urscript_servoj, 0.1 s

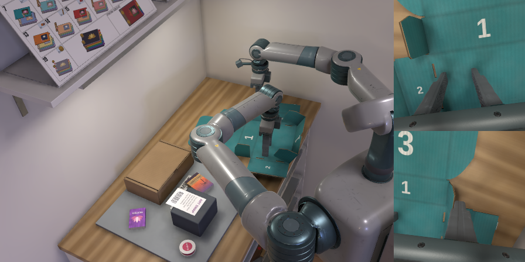R joints 94 23 -99 51 101 -86 -12, 785 -235 67, -3 5 -100, 63 -77 -6, 0. L joints 86 -1 -92 79 85 -88 120, 593 -125 15, 2 2 -100, 64 -77 0, 52. Torso joints 629. Base. Camera -317 651 1161, 67 -35 -66, -53 -84 -9
servoj([1.6322, 0.3964, -1.7240, 0.8874, 1.7551, -1.5085, -0.2098]) # right
rq_move(255) # right
servoj([1.5023, -0.0225, -1.6113, 1.3788, 1.4823, -1.5310, 2.0983]) # left
rq_move(152) # left
set_torso([0.629])
set_base([0.000, 0.000, 0.0000])

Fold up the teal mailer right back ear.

servoj([1.6098, 0.4134, -1.6784, 0.9626, 1.8163, -1.5307, -0.1510]) # right
servoj([1.4865, -0.0234, -1.6269, 1.3773, 1.4679, -1.5189, 2.0997]) # left
rq_move(151) # left
set_torso([0.628])
set_base([0.000, 0.000, -0.0005])
